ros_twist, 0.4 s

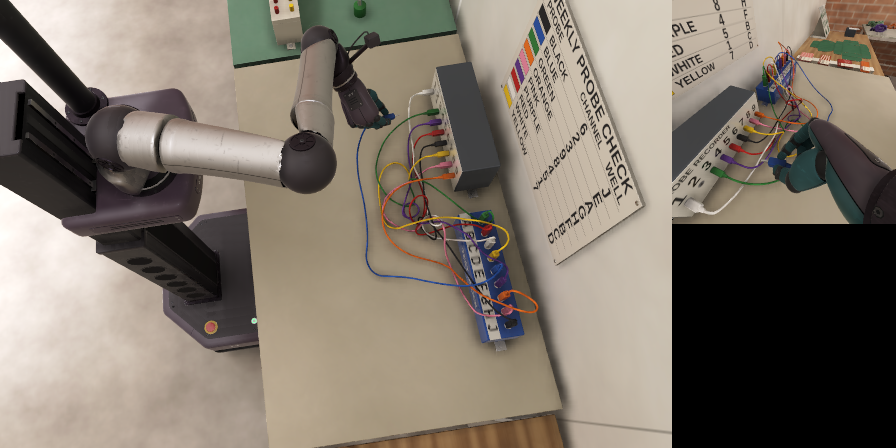R 571 113 139, 53 13 -84, 7 -99 -10, 1, tips 15 34 124, 16 56 126, 7 45 63, -10 42 56, -22 42 51. Base. Camera 422 -490 1168, 0 33 -94, 99 -14 -5

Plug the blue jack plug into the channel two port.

twist: {linear: {x: 0.156, y: 0.117, z: -0.078}, angular: {x: 0.09, y: -0.22, z: -0.18}}
gripper: {position: 0.000}
thumb: {thumb_x: 0.000, thumb_y: 0.000, thumb_z: 0.000}
index: {index_x: 0.000, index_y: 0.000, index_z: 0.000}
middle: {middle_x: 0.000, middle_y: 0.000, middle_z: 0.000}
ring: {ring_x: 0.000, ring_y: 0.000, ring_z: 0.000}
little: {little_x: 0.000, little_y: 0.000, little_z: 0.000}
cmd_vel: {linear: {x: 0.000, y: 0.000}, angular: {z: 0.000}}
